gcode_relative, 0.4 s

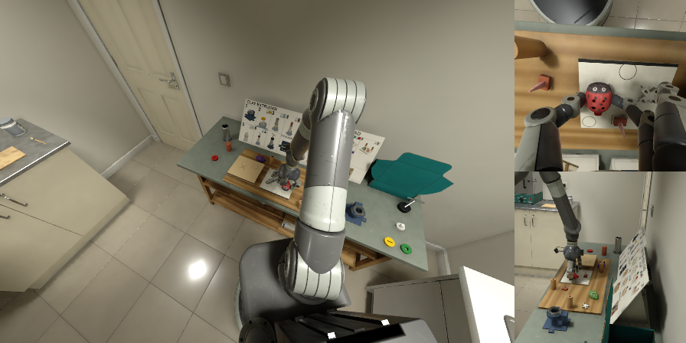R 525 -114 61, 1 1 -100, 57 82 1, 40, tips 0 -35 176, 30 105 172, 0 28 178, -30 95 177. Base. Camera 13 144 907, 60 -10 -80, -17 -99 0

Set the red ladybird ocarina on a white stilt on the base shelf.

G91 G1 X0.3 Y0.0 Z-0.3 A0.1 B0.2 C0.2 S49.2
M100 (thumb) 0.0 -11.0 1.4
M100 (index) 0.0 -6.2 3.1
M100 (middle) 0.0 12.7 2.1
